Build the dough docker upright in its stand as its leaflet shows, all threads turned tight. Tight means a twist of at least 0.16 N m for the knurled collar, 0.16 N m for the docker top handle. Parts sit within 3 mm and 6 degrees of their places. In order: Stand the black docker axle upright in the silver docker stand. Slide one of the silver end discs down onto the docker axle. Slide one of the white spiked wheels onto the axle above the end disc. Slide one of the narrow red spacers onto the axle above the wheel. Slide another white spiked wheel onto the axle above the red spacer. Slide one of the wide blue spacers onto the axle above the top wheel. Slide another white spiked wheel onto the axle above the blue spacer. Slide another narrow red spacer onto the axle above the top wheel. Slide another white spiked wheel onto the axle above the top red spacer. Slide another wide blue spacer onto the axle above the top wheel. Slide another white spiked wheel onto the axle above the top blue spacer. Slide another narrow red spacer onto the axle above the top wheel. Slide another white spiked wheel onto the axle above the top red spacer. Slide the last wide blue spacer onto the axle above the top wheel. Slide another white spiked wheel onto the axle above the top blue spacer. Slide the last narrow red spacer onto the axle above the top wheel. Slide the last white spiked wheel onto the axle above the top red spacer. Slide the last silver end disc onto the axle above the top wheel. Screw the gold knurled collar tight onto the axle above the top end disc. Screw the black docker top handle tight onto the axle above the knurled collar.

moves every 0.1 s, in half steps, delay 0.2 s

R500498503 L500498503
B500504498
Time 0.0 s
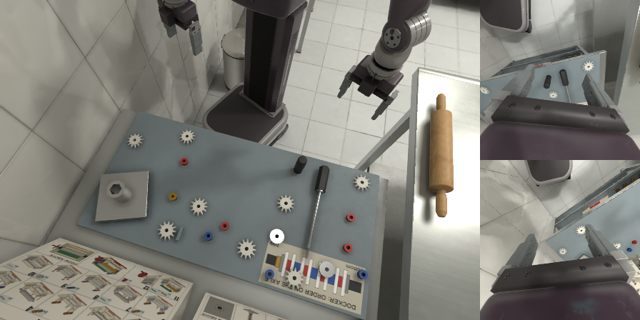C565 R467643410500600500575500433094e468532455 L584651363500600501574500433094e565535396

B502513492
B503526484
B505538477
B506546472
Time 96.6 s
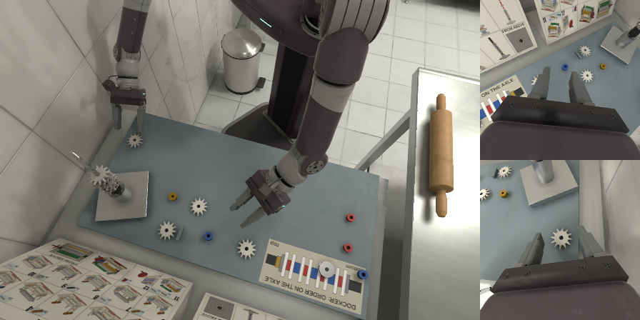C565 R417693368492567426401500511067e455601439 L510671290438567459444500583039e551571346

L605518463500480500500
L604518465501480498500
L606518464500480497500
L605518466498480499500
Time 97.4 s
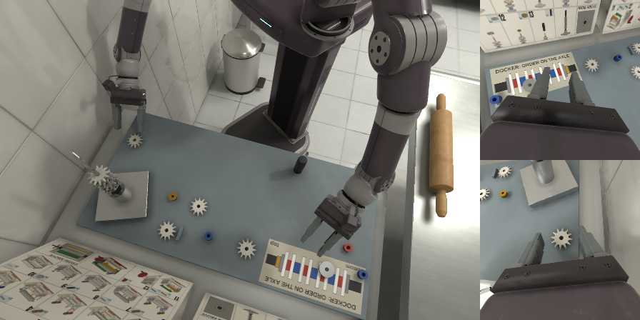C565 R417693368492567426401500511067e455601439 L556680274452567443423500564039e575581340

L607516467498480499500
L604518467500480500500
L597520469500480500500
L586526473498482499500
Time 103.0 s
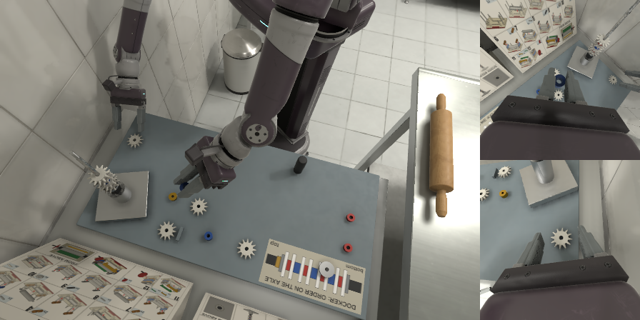C565 R416693368492567426401500511067e455601439 L468641303431567474465500594022e532549356

L407454539500518503500
L408454540502518501500
L407456539500518500500
L408456537499516502500
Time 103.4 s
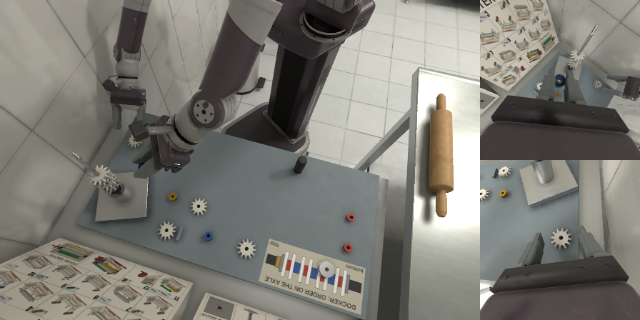C565 R416693368492567426401500511067e455601439 L447631311428567484478500598022e523545359

L413460531500514503500
L421468525502512501500
L437480515500508500500
L455490504499504502500
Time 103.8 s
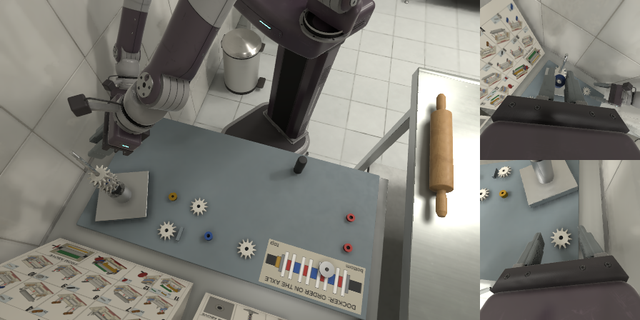C565 R416693368492567426401500511067e456601440 L428624318427567492489500599022e513545360

L476494501
hold
hold
hold
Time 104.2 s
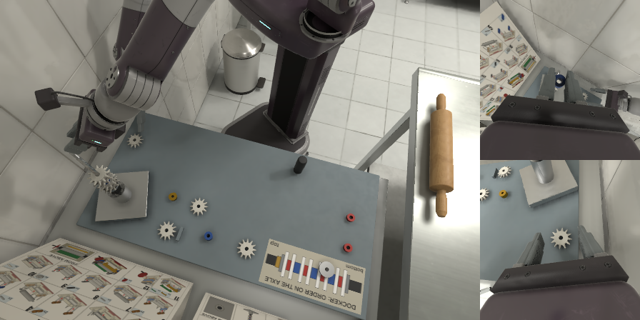C565 R416693368492567426401500511067e456601440 L421623318426567493490500600022e510547360

L487500500
L476504498
L473508498
L476506498
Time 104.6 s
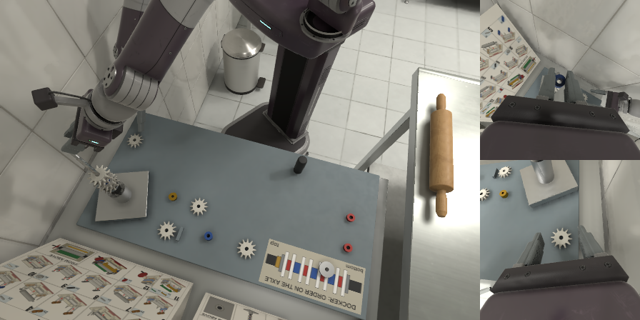C565 R416693368492567426401500511067e455601440 L418623318426567493490500600022e508549359

L483506499
L489508501
L496514502
L502518501
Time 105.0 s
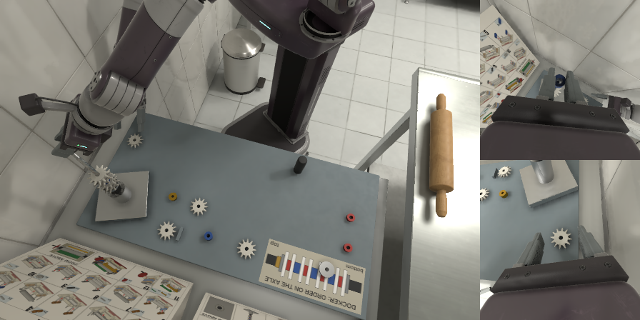C565 R416693368492567426401500511067e456601440 L414625317426567493490500600022e505552358

L503524503
L502524501
L502522501
L502520501
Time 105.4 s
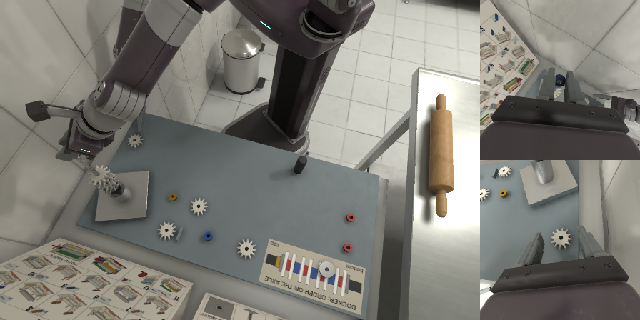C565 R416693368492567426401500511067e456601440 L414631317426567493490500600022e504556358

L503518503
L503516503
hold
hold
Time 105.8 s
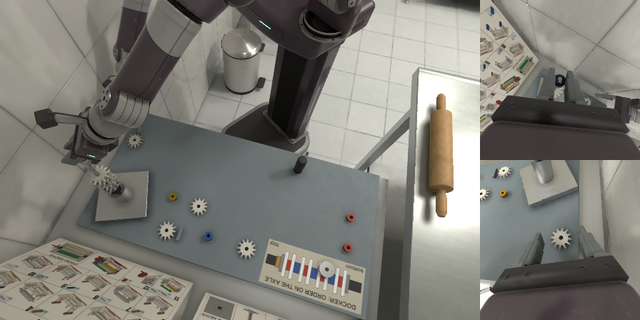C565 R416693368492567426401500511067e456601440 L413635317426567493490500600022e503559357

hold
L503498503
L503504503
L502532501
L502562501
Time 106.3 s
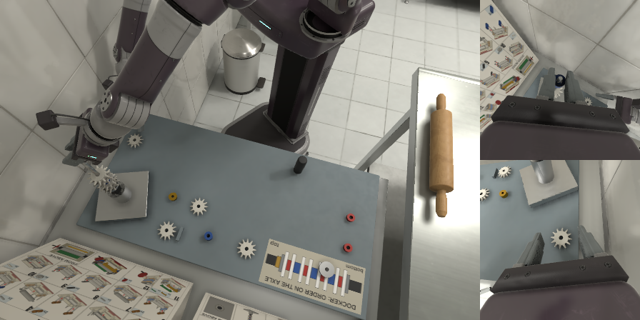C565 R416693368492567426401500511067e456601440 L414636317426567493490500600022e503559357

L502574501
L503576503
L503562503
L503544503500500500513
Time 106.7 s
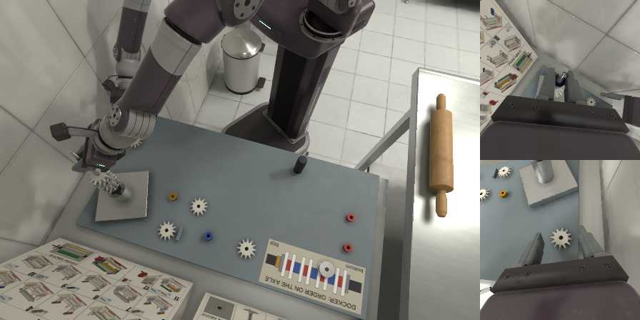C565 R416693368492567426401500511067e456601440 L413649317426567493490500600022e501571355

L503522503
hold
L502498501
L507498501
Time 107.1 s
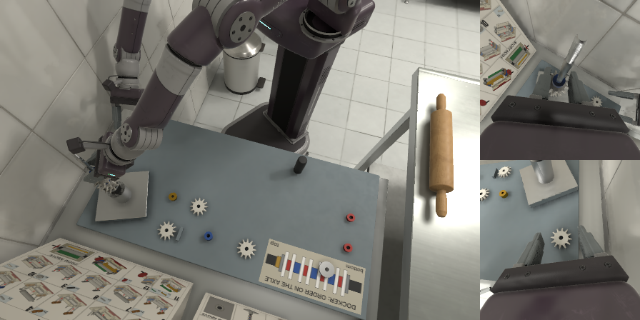C565 R416693368492567426401500511067e456601440 L413658317426567493491500600035e500576355

L530490505
L559482505
L578492495
L585512483500498500532
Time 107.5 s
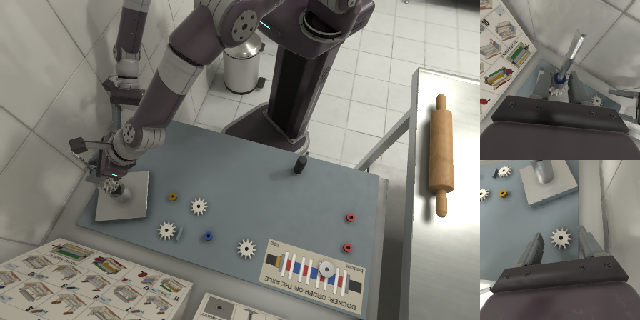C565 R416693368492567426401500511067e455601440 L418656317426567493490500600035e504572355

L574540466
L561562450
L555572444500498500500
L555568444
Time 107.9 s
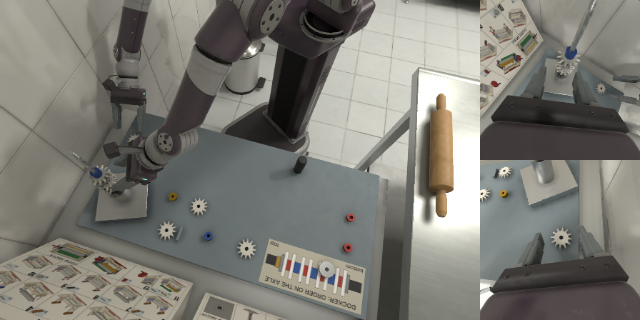C565 R417693368492567426401500511067e455601440 L434662312426567492490500599067e511575350

L555566447
L557568449500496500500
L550566453
L539562460
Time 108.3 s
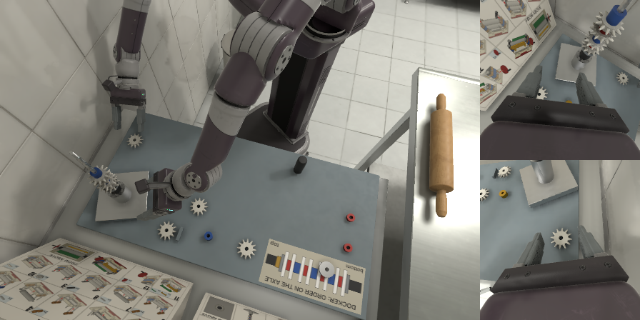C565 R416693368492567426401500511067e456601440 L446678299426567492489500599067e517590341

L525552477
L509538492
L503522500
L502508501
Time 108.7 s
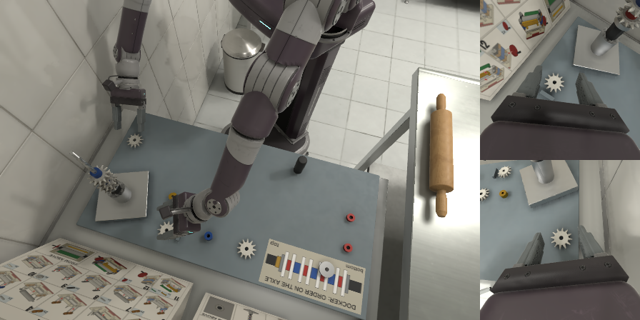C565 R416693368492567426401500511067e456601440 L453691292426567492488499599067e520602338

L502500501
hold
hold
L493516499500498500500
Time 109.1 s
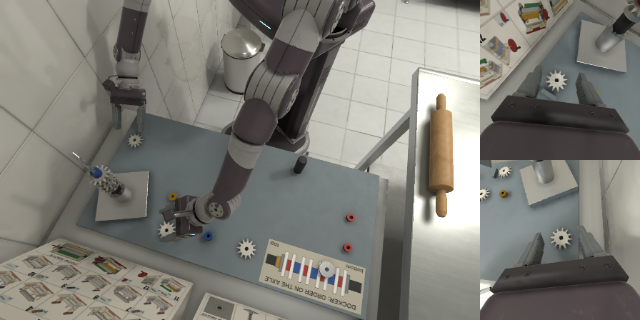C565 R416693368492567426401500511067e456601440 L453693292426567491487500599067e521604338

L486536498500496500500
L487540500498496499500
L493532499497496500500
L499524502
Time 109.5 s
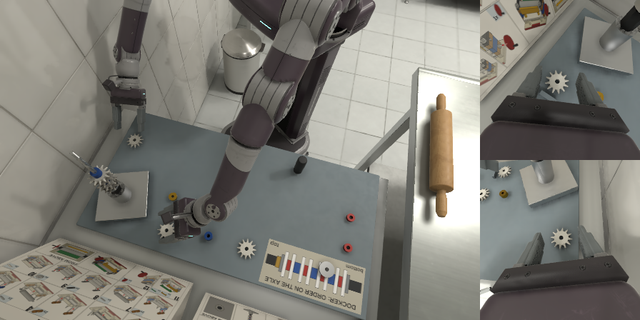C565 R416693368492567426401500511067e456601440 L450700291427567490486500599067e519612339

L502516501
L502508501
L500504503
hold
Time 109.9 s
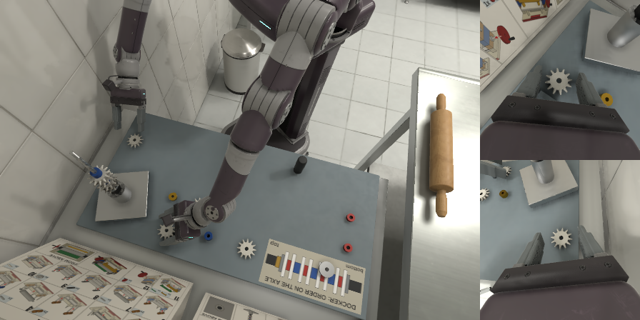C565 R416693368492567426401500511067e456601440 L450704291427567488485500599067e520617339

hold
hold
L502498501500500500464
hold
hold
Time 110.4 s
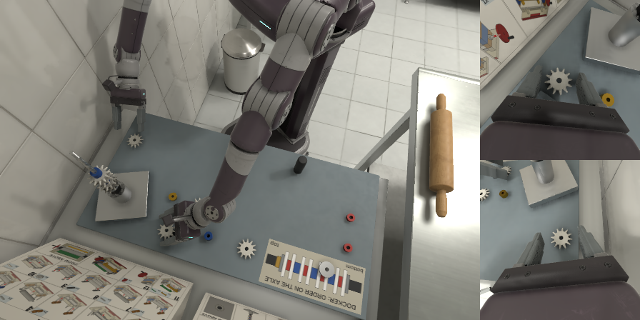C565 R416693368492567426401500511067e456601440 L450705291427567488484500599055e520618340

L503502505
L502498504
L502474504
L501446508
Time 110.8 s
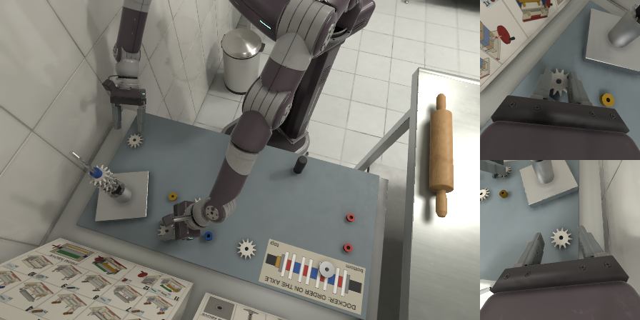C565 R416693368492567426401500511067e455601440 L450704291427567488484500599033e520617339

L496418515
L488402524500502500500
L480396533
L476398540501504498500
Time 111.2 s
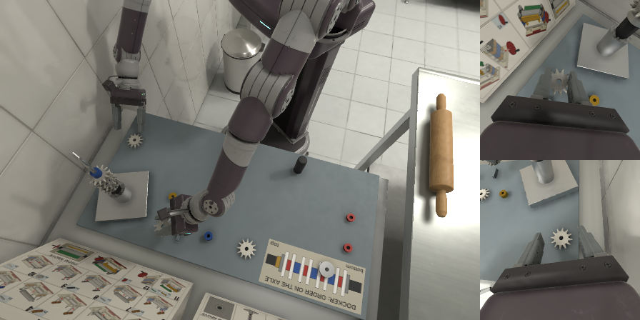C565 R417693368492567426401500511067e455601440 L449688293426567488484501599033e518599340

L474398543
L475400542503504500500
L475398542502504501500
L477400543500504500500
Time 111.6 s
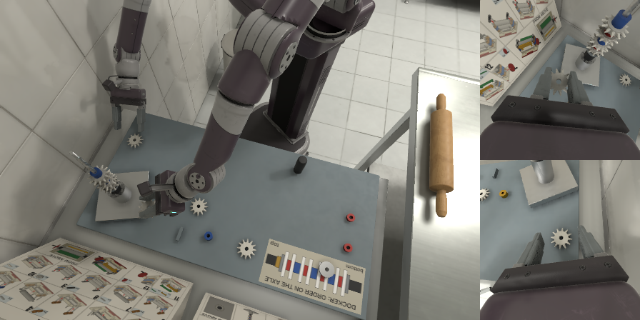C565 R416693368492567426401500511067e455601440 L443666301426567489486500599033e516578345

L475400545
L474400543501504498500
L475398542
L475400542502504501500
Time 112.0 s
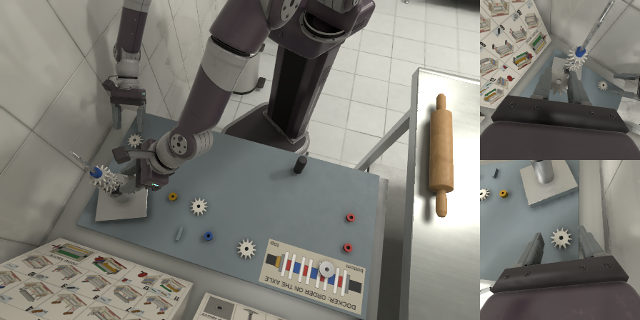C565 R416693368492567426401500511067e455601440 L438645310426567490488501599033e516559353

L470406538502504501500
L468422531
L463450519
L462478507500502500500
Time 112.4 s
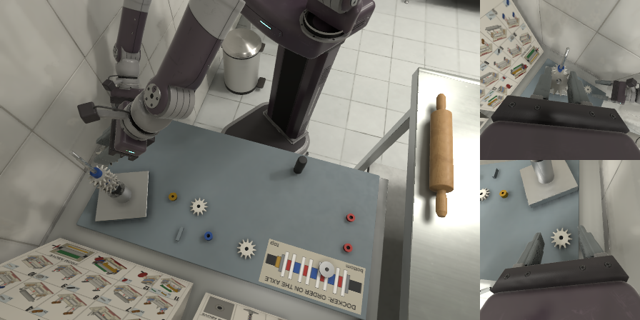C565 R416693368492567426401500511067e455601439 L431625318426567492489500599033e516546361

L477494502
L494496500
hold
hold
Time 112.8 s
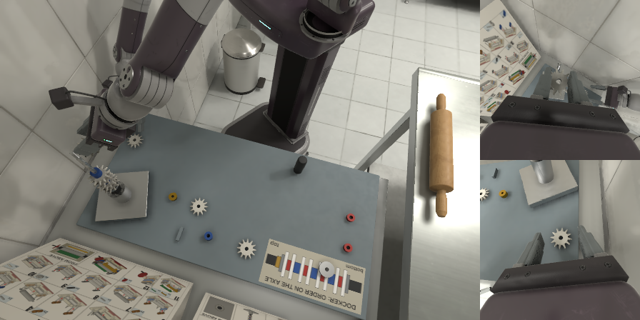C565 R416693368492567426401500511067e455601439 L426623318426567493490500600033e513546361

hold
hold
L480500499
L460502498
